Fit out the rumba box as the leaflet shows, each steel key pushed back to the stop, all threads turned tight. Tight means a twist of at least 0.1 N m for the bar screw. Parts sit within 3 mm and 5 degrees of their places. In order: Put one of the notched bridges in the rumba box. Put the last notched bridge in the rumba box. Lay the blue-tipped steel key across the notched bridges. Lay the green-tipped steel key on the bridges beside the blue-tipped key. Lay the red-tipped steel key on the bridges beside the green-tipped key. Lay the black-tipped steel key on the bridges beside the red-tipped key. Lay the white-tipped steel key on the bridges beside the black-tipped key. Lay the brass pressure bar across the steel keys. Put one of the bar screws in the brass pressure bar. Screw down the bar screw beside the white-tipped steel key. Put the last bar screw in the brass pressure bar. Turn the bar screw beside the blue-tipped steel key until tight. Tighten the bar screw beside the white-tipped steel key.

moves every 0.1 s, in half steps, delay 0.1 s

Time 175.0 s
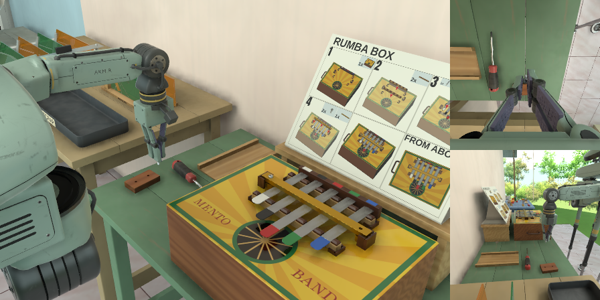C529 R458643502500600501425500434008e393578439

R592446430498498499500e527496515
R590450431498496499500e536484514
R594450430498494501500e544490520
R593454428500492500500e549494523
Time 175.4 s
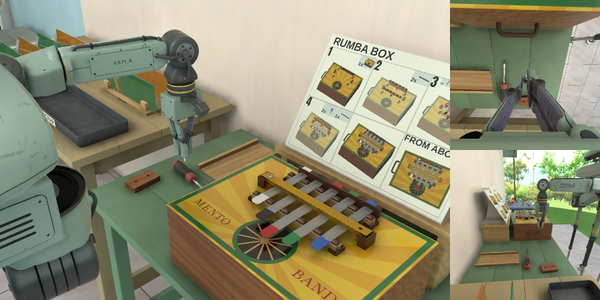C529 R478632487500600500427500432008e399576441

R593458428498492499500e554486519
R594458425498492499500e561474515
R596460425500492500500e567490521
R593466426500494500500e572500522
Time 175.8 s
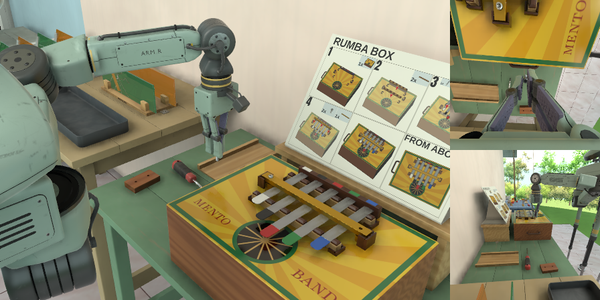C529 R498623472500600500431500428008e410572445

R594470424500494500500e578490516
R594472424500492500500e581476507
R595474421499492498500e586472501
R593478422498494499500e587480499
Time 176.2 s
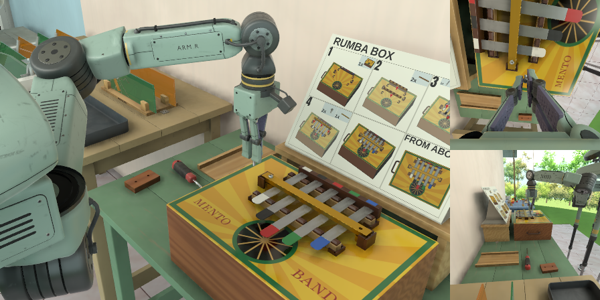C529 R518616455499600501435500424008e427569448

R593482422e598506506
R597486419
R597492419
R593494420
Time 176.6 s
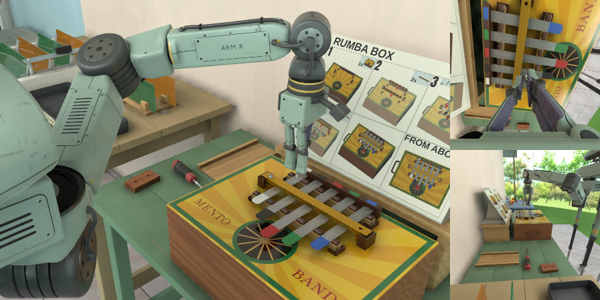C529 R539613438499600499436499423008e448568449

R591502422
R591514422e593496470
R575530436
R553540455
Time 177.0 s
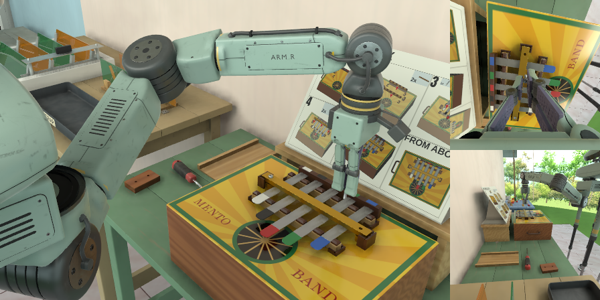C529 R558614421499600500436499423008e469567443

R530546476
R512540492
R500524500
hold
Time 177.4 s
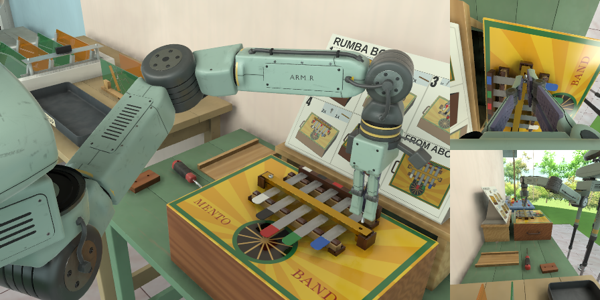C529 R564623417500600500436500423008e477571442

hold
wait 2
R501502502
R501508502
R501512504
